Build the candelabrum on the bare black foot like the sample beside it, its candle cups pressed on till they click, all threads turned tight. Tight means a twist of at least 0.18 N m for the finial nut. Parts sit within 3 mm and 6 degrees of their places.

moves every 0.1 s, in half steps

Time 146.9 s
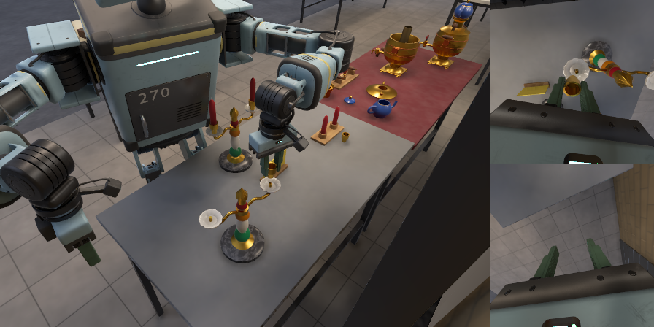C543 R426636330500600499563499422054e355596358 L517644394500600500413501451028e562589456

L489490484
L498496495
L500500500
hold
hold
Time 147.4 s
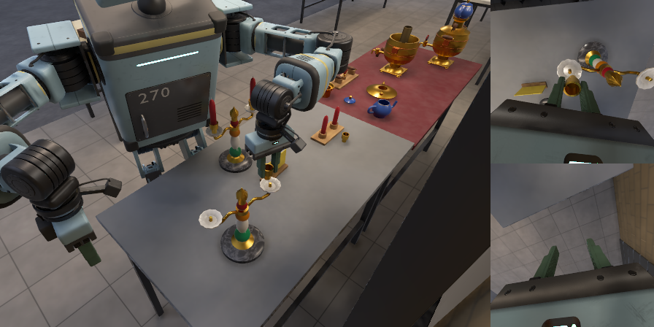C543 R426636330500600499563499422054e355596358 L516642391500600500413500451028e561589454

L506510501
L513518499503500499500
L513522499
L507520499
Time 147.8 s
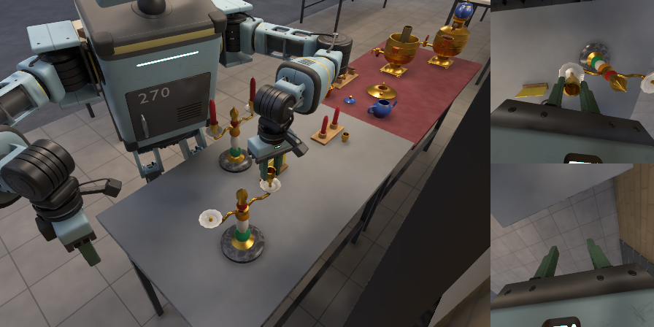C543 R426636330500600499563499422054e355596358 L517645391501600501413501451028e561590454

L502520501
L500516500
hold
L500502500
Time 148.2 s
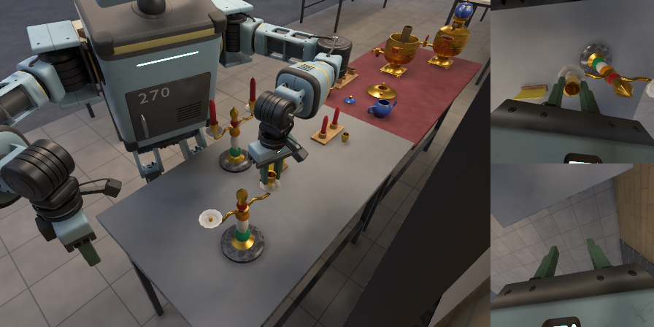C543 R426636330500600499563499422054e355596358 L518649391501600501413501451028e561592454

hold
hold
L500510500
L500518500
L500526500
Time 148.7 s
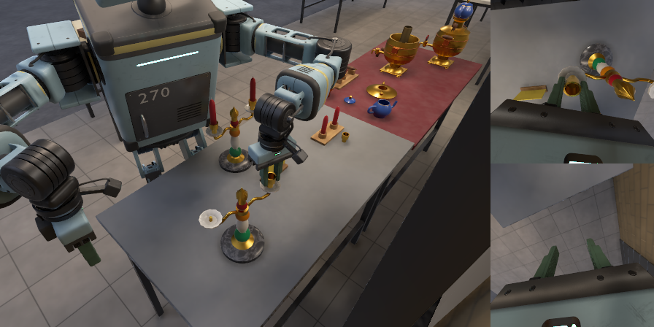C543 R426636330500600499563499422054e355596358 L518650391501600501413501451028e561593454

L500532500
L499540502
L499542502
L499540502
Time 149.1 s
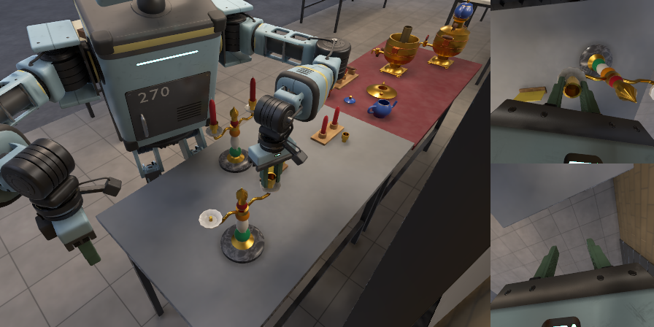C543 R426636331500600499563499422054e355596358 L518651391501600499413500451028e561594455

hold
hold
hold
L499526502e501504498
L499512502e501496498
